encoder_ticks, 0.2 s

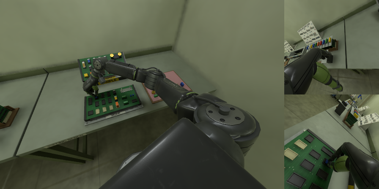R joints 67 19 -62 65 85 -69 -40, 575 -30 44, 0 0 -100, 24 97 0, 0, tips 15 42 124, 16 52 126, 6 44 72, -10 40 63, -21 39 57. L joints 66 73 -33 116 71 -99 43, 438 380 262, -1 -1 -100, -98 -20 1, 96, tips 15 12 123, 21 -106 124, 4 -106 125, -13 -107 122, -28 -104 102. Torso joints 373. Base. Head -36 51. Camera 82 -44 524, 51 -38 -77, -59 -80 0
2812,2260,1345,2785,3011,1264,1588,0,15,42,124,16,52,126,6,44,72,-10,40,63,-21,39,57,2802,2883,1675,3364,2853,927,2532,96,15,12,123,21,-106,124,4,-106,125,-13,-107,122,-28,-104,102,373,0,0,2048,1633,2624

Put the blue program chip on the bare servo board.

2824,2270,1352,2806,3014,1247,1605,0,16,50,122,17,48,123,6,44,69,-10,40,61,-21,40,55,2802,2885,1677,3367,2855,927,2533,96,15,12,123,21,-106,124,4,-106,125,-13,-107,122,-28,-104,102,373,0,0,2048,1633,2624
